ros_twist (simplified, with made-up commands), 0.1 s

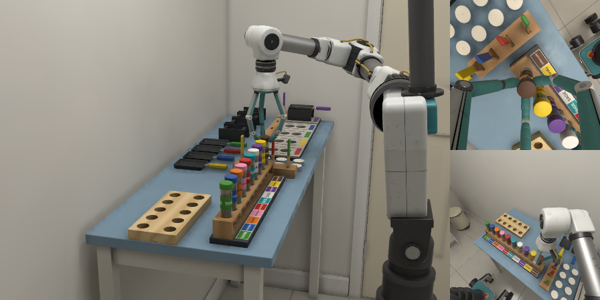R 427 -339 992, 1 -2 -100, -37 93 -2, 24, tips 0 -16 198, 17 11 199, -16 11 198. Base. Camera 96 1334 1467, 25 -92 -29, -97 -26 0

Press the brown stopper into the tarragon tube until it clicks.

twist: {linear: {x: -0.005, y: 0.003, z: -0.034}, angular: {x: 0.00, y: 0.00, z: 0.00}}
gripper: {position: 0.051}
thumb: {thumb_x: 0.000, thumb_y: 0.000, thumb_z: 0.000}
index: {index_x: 0.000, index_y: 0.000, index_z: 0.000}
middle: {middle_x: 0.000, middle_y: 0.000, middle_z: 0.000}
cmd_vel: {linear: {x: 0.000, y: 0.000}, angular: {z: 0.00}}
